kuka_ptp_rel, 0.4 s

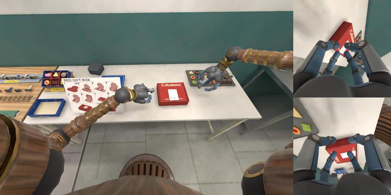R joints 55 98 -116 85 116 -61 -109, 720 -390 1025, -3 24 -97, -61 76 21, 60, tips 0 -40 179, 40 0 179, 0 40 179, -40 0 179. L joints 70 40 -106 134 23 -69 -102, 603 33 1029, 60 -45 -66, 79 43 43, 26, tips 0 23 179, 23 0 179, 0 -23 179, -23 0 179. Torso joints 452. Base. Head 5 55. Camera 108 4 1685, 57 5 -82, 9 -100 0

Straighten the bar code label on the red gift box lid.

R: PTP_REL {A1 0.11, A2 -0.10, A3 0.08, A4 -0.35, A5 0.07, A6 -0.21, A7 -0.40}
R: GRIP(60.1)
L: PTP_REL {A1 -0.03, A2 -0.03, A3 -0.03, A4 -0.01, A5 -0.08, A6 -0.02, A7 0.02}
L: GRIP(26.3)
